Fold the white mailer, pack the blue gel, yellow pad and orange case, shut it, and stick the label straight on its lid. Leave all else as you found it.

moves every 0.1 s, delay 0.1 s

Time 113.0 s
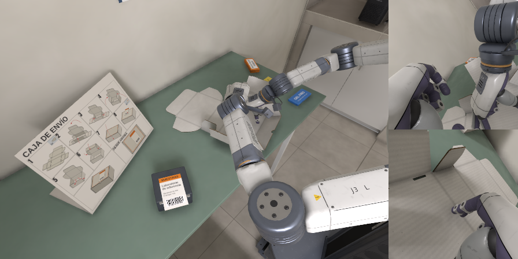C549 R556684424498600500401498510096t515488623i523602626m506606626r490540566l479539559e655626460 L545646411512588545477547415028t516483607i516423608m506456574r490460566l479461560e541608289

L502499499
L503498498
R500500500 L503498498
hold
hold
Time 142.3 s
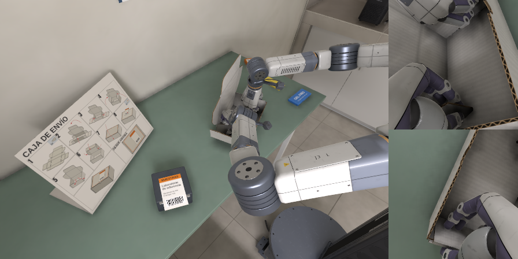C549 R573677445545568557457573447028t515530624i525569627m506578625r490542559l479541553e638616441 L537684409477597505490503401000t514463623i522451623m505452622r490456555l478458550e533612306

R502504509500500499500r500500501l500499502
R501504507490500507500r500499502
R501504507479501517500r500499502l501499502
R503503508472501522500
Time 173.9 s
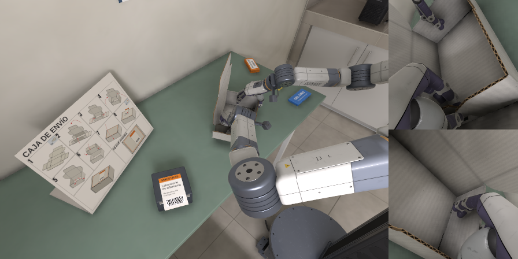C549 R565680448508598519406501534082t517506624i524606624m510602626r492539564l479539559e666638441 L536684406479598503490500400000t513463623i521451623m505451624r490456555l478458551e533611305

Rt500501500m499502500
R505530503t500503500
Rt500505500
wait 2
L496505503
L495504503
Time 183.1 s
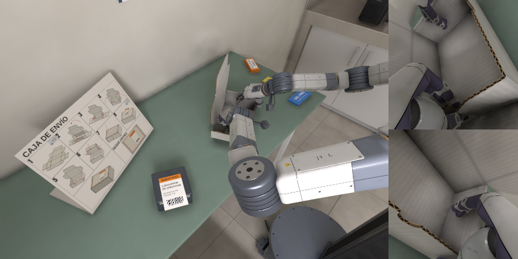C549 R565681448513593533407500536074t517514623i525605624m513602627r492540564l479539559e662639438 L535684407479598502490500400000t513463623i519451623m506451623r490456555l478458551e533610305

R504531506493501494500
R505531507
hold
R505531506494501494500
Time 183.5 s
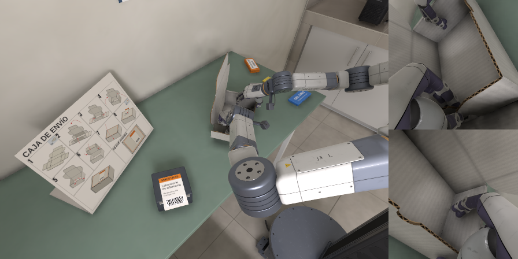C549 R565681448512594532406500535074t517514623i524605624m512601627r492539563l479539559e663639439 L535684407479598502490500400000t513463623i519452623m506451623r490456555l478458551e533610305

hold
hold
Rt500505502
Rt501508503
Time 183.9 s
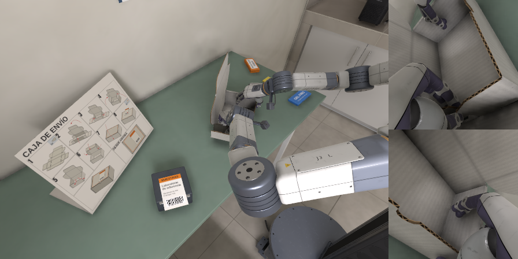C549 R565681448512594532406500535074t517514623i524605624m512601627r492539563l479539559e663639439 L535684407479598502490500400000t513463623i519451623m506451623r490456555l478458551e533611305

Rt501512502
Rt502515501 Lt506466483i501510495m499519487
Rt502517498
Rt502515497 Li500509496
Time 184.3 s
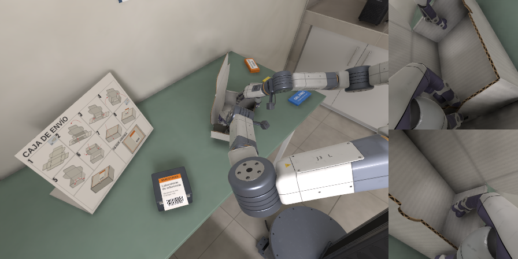C549 R565681448512594532406501535071t518517627i524605624m512602627r492540564l479539559e663639439 L535684407479598502490500400000t513463623i522452623m506451623r490456555l478458551e533611305

Li499506498
hold
hold
hold
R503524505495502496500
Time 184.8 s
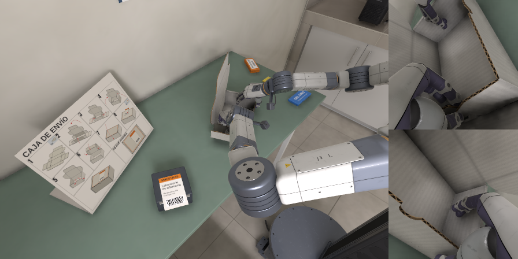C549 R565681448512594532406500535071t518517626i524605624m512602627r492540564l479539559e663639439 L535684407479598502491500400000t513463623i523451624m505451623r490456555l478458551e533611305

R503517503497501497500
R501511502498501498500 Lt507467483i497507496
R500505502498501498500e501498503
R499501501498501499500 Li498509496
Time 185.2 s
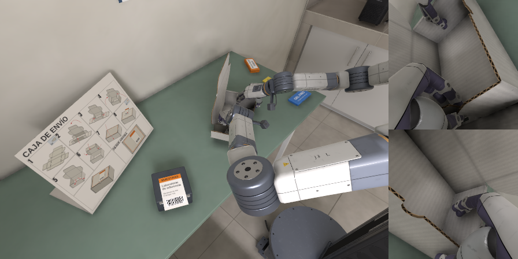C549 R566681448512594533406500535070t518519626i524606624m512603627r492540565l479539559e664639439 L535684407479598502490500400000t514463623i522451624m505451623r490456555l478458551e533611305

R499499501499500499500
hold
Rt501509498m497497500
hold
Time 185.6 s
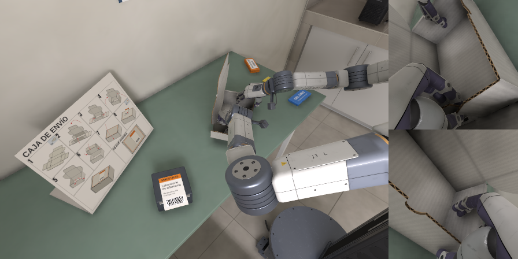C549 R565681448512594532406501534065t518525625i524606624m511604627r491540565l479539559e664638440 L534684408479598502491500400000t514463623i524451624m505451623r490456555l478458551e532611305

Rt501506498
hold
R499499500495500502500
R499497498486499505500
R500494497477496508500
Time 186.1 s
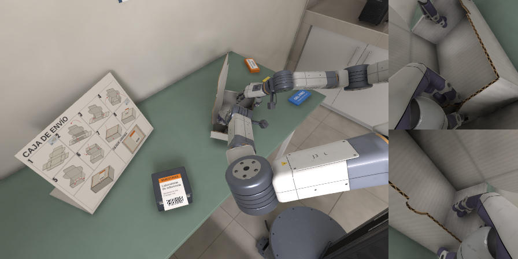C549 R565681448512595530406501534062t518527624i524606624m509603626r491540565l479539559e664638440 L534684408479598502491500400000t514463623i524451624m505451623r490456555l478458551e533610305

R500492496471494510500
R500492497470494510500 Lt506467483i496510495m499518488
R500494497472494509500
R500497498480496506500
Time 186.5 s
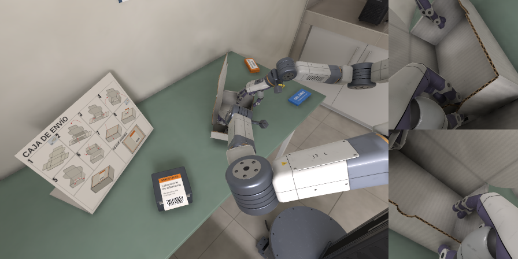C549 R565678445500600497404501527058t519530623i524606624m508601627r491540565l479539559e671638443 L534684408479598502491500400000t514463623i523451624m505451623r490456555l478458551e533610305

R500500499490498503500 Li498512494
R500501499
hold
R499500500 L499500500
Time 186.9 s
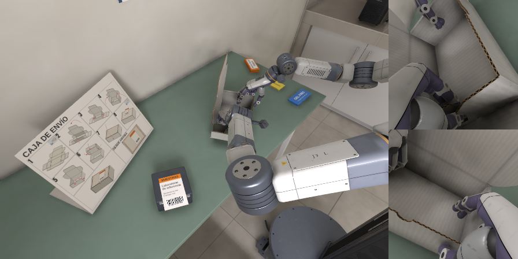C549 R565677444495598479403500523058t519531623i524606624m508601627r491540565l479539559e673638444 L534684408479598502491500400000t514463623i519451624m506451623r490456555l478458551e533611305

hold
hold
R500501500 Li501513493m499517489
hold
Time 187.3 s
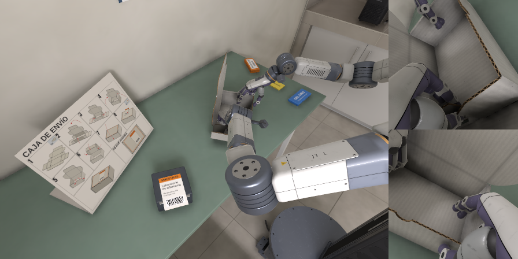C549 R565677444495598479403500523057t519531623i524606624m508601627r491540565l479539559e673638444 L534684408480598502491500400000t514463623i519450624m505451623r490456555l478458551e532610305

hold
hold
R500507500
R500513499499500500500
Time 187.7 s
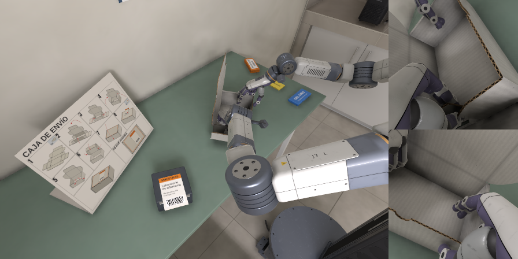C549 R565677444495598479403500523057t519531623i524606624m508601627r491540565l479539559e673638444 L534684408480598502491500400000t514463623i517450623m505452623r490456555l478458551e533610305

R501519499
R502524499
R502525500
L499502502t505467483i502514493
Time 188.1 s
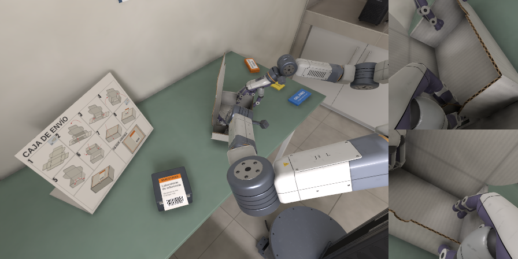C549 R564677444492598481403497523058t519530623i524606624m508601627r491539564l479539559e673638444 L534684407479598502491500400000t514463623i517450623m505452623r490456555l478458551e533610305

R503525499
hold
Lt504467483i499512494
Lt502482493i500506497m500509495
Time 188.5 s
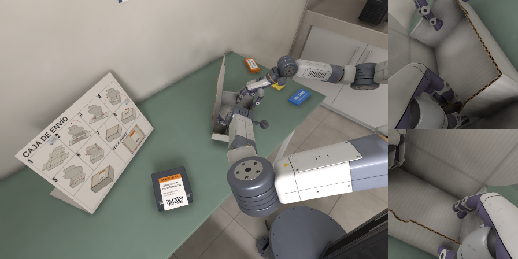C549 R564677445491598483403495524059t519529623i524606624m508601627r491539563l479539559e673639443 L534684407479598502491500400000t514463623i521450623m506452623r490456555l478458551e533611305

Lt500501500i501500500m500501500
R503525499 Lt500502500i501498500m500498500
Lt500503500i500496500m499496500
Lt500508500i500488501m500485501r500501502l500501501
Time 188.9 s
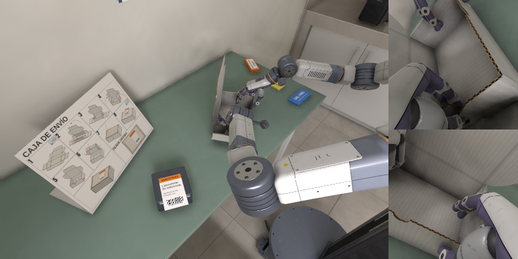C549 R564677445491598483403495523059t519529623i524606624m508601627r491539563l479539559e673639443 L535684407479598502491500400001t514466624i521449624m506450623r490456555l478458551e533611305

Lt501522500i501476502m499477501r500503504l501503503
L497491503t501528500i501471502m500468501r500501504l500501504
L497469503t501520500i502476500r500501507l500501503
L496451501t500509500m501486501r500501505l501501505
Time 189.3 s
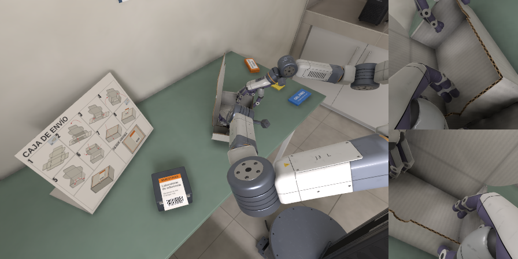C549 R564677445491598483403495523059t519529623i524606624m508601627r491539563l479539559e673639443 L535681407479598502491500400054t515490624i522421626m506420625r490458560l478460554e532610305

L496446498500501499500m500495500r500501504
L495454487501501498500i501498500m500498500r500500502l501500503
L494467472503502496500r500500502
L492482456505502494500l500500501
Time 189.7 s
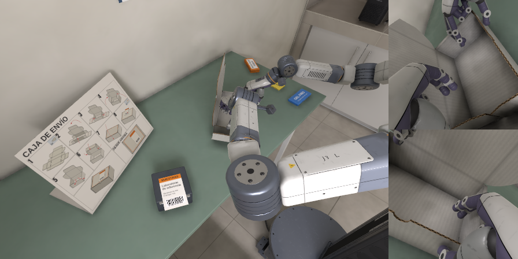C549 R564677445491598483403495523059t519529623i524606624m508601627r491539563l479539559e673639443 L534661403480598504490502401068t515495624i524412625m506412625r490459565l479461559e530602300

L490491443506503492500
L489496438507503491500
L489497436507504491500
L490498440507504491500
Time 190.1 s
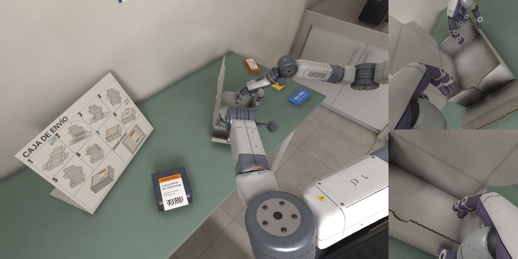C549 R564677445491598483403495524059t519529623i524606624m508601627r491539563l479539559e673639443 L533656381490599513487512402068t515495624i524411625m506412625r490460566l479461559e534593276

L491499444506503492500
L491501449505503492500
L491507457505503494500
L492516466504502495500
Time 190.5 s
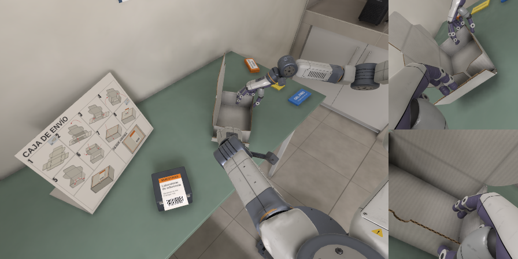C549 R564677445491598483403495523059t519529623i524606624m508601627r491539563l479539559e673639443 L531655359500598522484522404068t515495624i524411625m506412625r490460566l479461559e545581257

L494530479502501496500
L495541489501501497500
L497548499
L497547501
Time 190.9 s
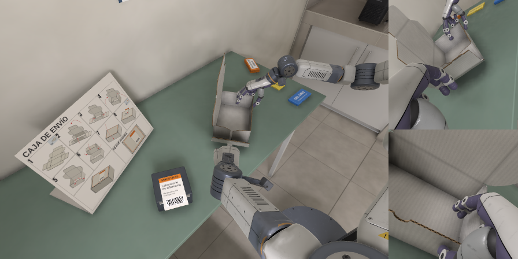C549 R564677445491598483403495523059t519529623i524606624m508601627r491539563l479539559e673639443 L530667350504596526484526405068t515495624i524411625m506412625r490460566l479461559e547580254

L498532503
L497516502
hold
hold
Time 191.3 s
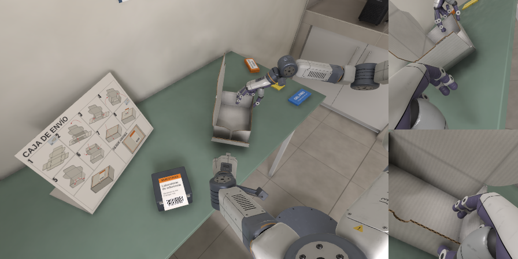C549 R564677445491598483403495524059t519529623i524606624m508601627r491539563l479539559e673639443 L530677350504596526484526405068t515495624i524411625m506412625r490460566l479461559e544585258

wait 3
L497501504
hold
L497501504
hold
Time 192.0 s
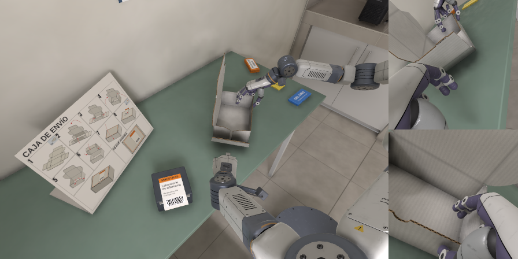C549 R564677445491598483403495523059t519529623i524606624m508601627r491539563l479539559e673639443 L530676350504597526483526405068t515495624i524411625m506412625r490460566l479461559e544585258

hold
L499507508
L501510514
L503505520500500500500
L502494524502500500500
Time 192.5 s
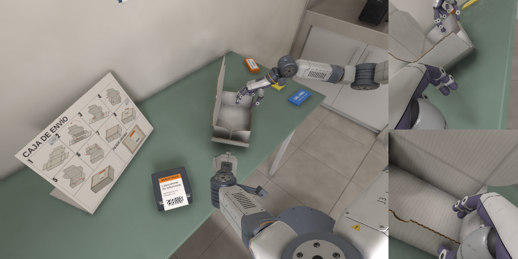C549 R564677445491598483403495523059t519529623i524606624m508601627r491539563l479539559e673639443 L531677351504596526483526405068t515495624i524411625m506412625r490460566l479461559e543587259

L503480528503500499500
L504472532504500498500e495495506
L505469538505500499500
L507472544505500499500
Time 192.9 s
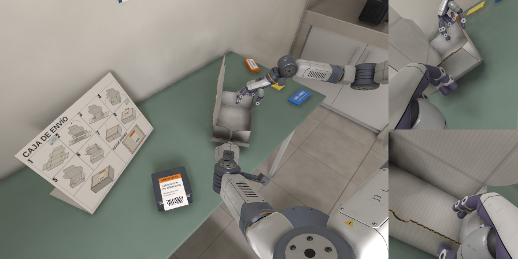C549 R564677445491598483403495524059t519529623i524606624m508601627r491539563l479539559e673639443 L533671361505595529484530406068t515495624i524411625m506412625r490460566l479461559e542587261

L508478550
L508484552
L508490552498500499500e478493543
L509496550496500500500e476482552
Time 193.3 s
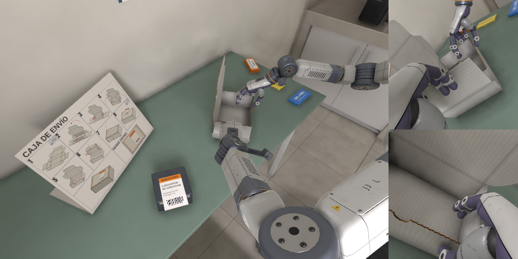C549 R564677445491598483403495523059t519529623i524606624m508601627r491539563l479539559e673639443 L537661379505594534484534407068t515495624i524411625m506412625r490460566l479461559e537588269

L508503548493500501500e476470563
L506508544492499501500
L501508529493499501500
hold
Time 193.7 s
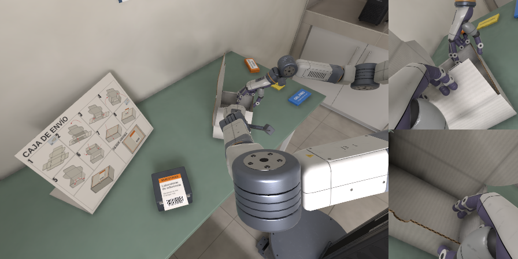C549 R564677445491598483403495524059t519529623i524606624m508601627r491539563l479539559e673639443 L541661396504596527483527405067t515495624i524412625m506412625r490460566l479461559e527578292

L496504503
hold
hold
hold
